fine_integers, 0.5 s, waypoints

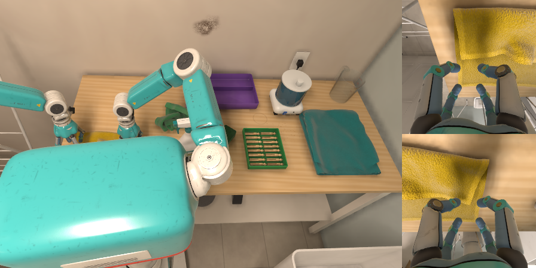R 339 -30 68, -16 3 -99, -79 -60 12, 44, tips 0 -29 123, 28 0 123, 0 28 123, -28 0 123. L 373 200 70, -17 3 -98, 58 -80 -12, 46, tips 0 30 123, 30 0 123, 0 -30 123, -30 0 123. Base. Camera -244 -152 992, 54 -15 -83, -18 -98 7
33881,-3049,6820,27515,-13852,-2455,4355,0,-2922,12315,2794,0,12275,0,2772,12273,-2847,0,12314,37251,20017,6986,-29000,-9567,2386,4634,0,2988,12322,2978,0,12313,0,-2985,12310,-2955,0,12330,0,0,0

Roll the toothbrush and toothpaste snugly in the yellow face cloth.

22672,-3441,7816,27323,-13673,-3263,4591,0,-2987,12346,2967,0,12306,0,2948,12303,-3014,0,12344,26392,23516,7971,-28682,-9543,3115,4658,0,2987,12299,2999,0,12316,0,-2973,12315,-2990,0,12325,-20,0,0
